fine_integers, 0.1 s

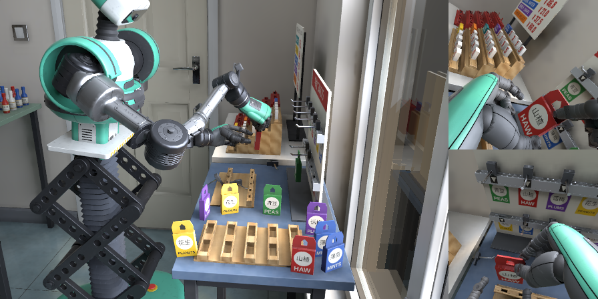R 495 103 200, -3 55 -83, 99 -8 -9, 0, tips 15 41 124, 16 54 125, 6 44 65, -10 42 57, -22 42 52. L 458 126 155, 98 -1 -21, -2 -100 -2, 43, tips 15 -7 124, 15 -86 126, 7 -44 75, -10 -40 66, -22 -39 59. Base. Camera 528 -1213 583, -11 94 -33, 99 11 0
49471,10304,19991,-19694,-17610,-4979,0,1462,4144,12387,1630,5446,12523,631,4436,6469,-984,4172,5708,-2196,4158,5191,45785,12613,15520,-24354,422,-19704,4258,1505,-746,12441,1522,-8644,12578,667,-4364,7457,-992,-4032,6568,-2160,-3900,5910,0,0,0

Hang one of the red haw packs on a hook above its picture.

49482,10287,19999,-19686,-17608,-4980,0,1571,4779,12189,1761,4763,12293,626,4428,6445,-991,4188,5699,-2148,4117,5263,47024,12229,14945,-24096,-598,-19210,4231,1508,-828,12441,1524,-8659,12578,665,-4365,7466,-993,-4033,6582,-2123,-3899,5858,6,5,1
